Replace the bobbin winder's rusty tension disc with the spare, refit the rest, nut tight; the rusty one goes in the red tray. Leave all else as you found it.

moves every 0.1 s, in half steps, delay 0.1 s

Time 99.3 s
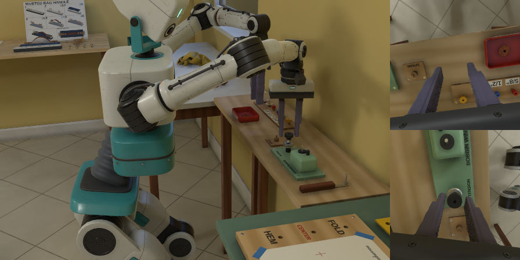C522 R568642584500600500402500480036e530564520 L549631635500600500479500598046e505565696

R500500500500390500500
R500500500501384502500
R502500499501382502500
R502500499502382499500e505514493
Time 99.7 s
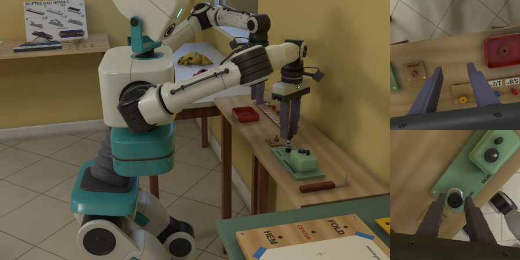C522 R568642584499600500453499412036e532569518 L549631635500600500479500598046e505565696

R500500500502382499500
R498500501502382499500
R500502500500384500500
R500502500500384500500
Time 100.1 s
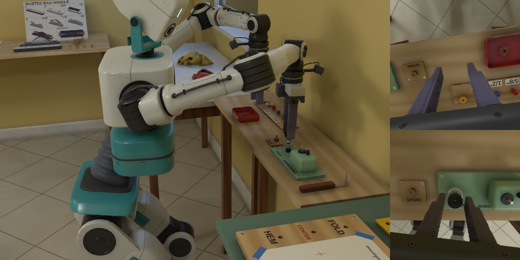C522 R568642583499600500539500408036e533573517 L549631635500600500479500598046e505565696

R500500500500382500500
R500500500500382500500
R500500500502382499500e504510498
R500500500503382501500
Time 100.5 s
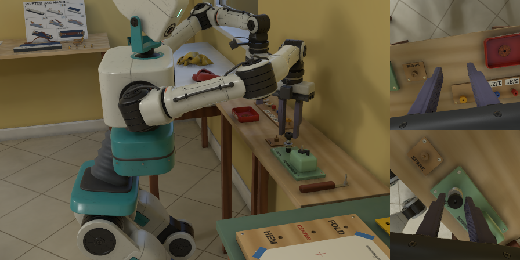C522 R568642584500600500596500473036e534576517 L549631635500600500479500598046e505565696

R500498500500382500500
R500500500500382500500
R500502500500382500500
R500500500500384500500
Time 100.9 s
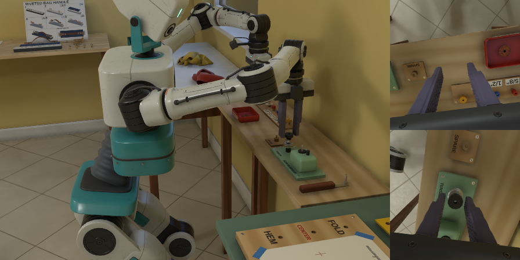C522 R568642584500600500587500549036e535579516 L549631635500600500479500598046e505565696

R500500500500384500500
R500500500500382500500e501508497
R500500500500382500500
R500500500500382500500
